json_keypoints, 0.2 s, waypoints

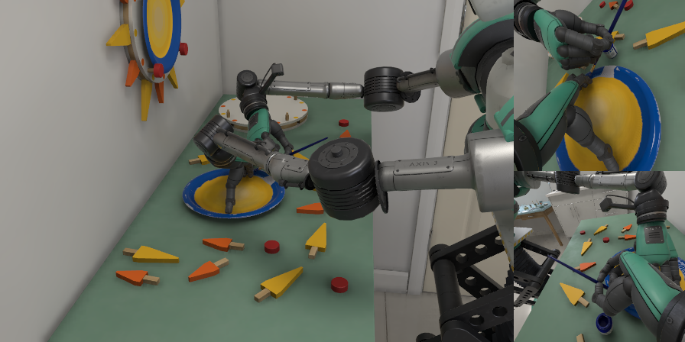R 479 -201 69, -70 17 -69, 21 98 3, 0, tips 18 38 106, 19 53 108, 7 45 62, -10 43 56, -22 42 51. L 583 -131 2, 0 -1 -100, 4 100 -1, 96, tips 14 36 105, 21 -130 107, 5 -131 108, -13 -131 105, -31 -125 83. Base. Camera 331 878 603, 18 -87 -46, -98 -19 -3
{"right": {"points": [563.3, -220.8, 151.7, 477.1, -210.3, 68.4, 481.3, -190.7, 68.9], "thumb": [17.7, 38.2, 106.2], "index": [19.0, 53.3, 107.6], "middle": [6.7, 45.2, 62.3], "ring": [-9.8, 42.9, 56.2], "little": [-22.2, 41.5, 50.9]}, "left": {"points": [583.1, -130.6, 121.7, 584.9, -73.2, 1.4, 580.7, -189.1, 2.0], "thumb": [13.7, 36.0, 105.5], "index": [21.0, -129.7, 107.0], "middle": [4.6, -130.6, 107.6], "ring": [-12.6, -131.1, 104.7], "little": [-30.9, -125.1, 83.2]}, "base": [0.0, 0.0, 0.000]}

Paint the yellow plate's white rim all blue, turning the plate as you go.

{"right": {"points": [561.0, -223.6, 144.6, 474.4, -210.4, 62.0, 479.3, -191.0, 62.4], "thumb": [19.7, 58.2, 95.3], "index": [25.9, 29.5, 80.0], "ring": [-9.9, 43.0, 56.0], "little": [-21.9, 41.5, 50.9]}, "left": {"points": [582.3, -131.1, 116.5, 584.2, -73.0, -3.4, 578.7, -188.9, -3.5], "thumb": [15.2, 37.9, 104.5], "index": [21.0, -129.4, 107.0], "middle": [6.1, -132.0, 108.0], "ring": [-12.6, -130.8, 105.0], "little": [-31.1, -125.4, 83.0]}}
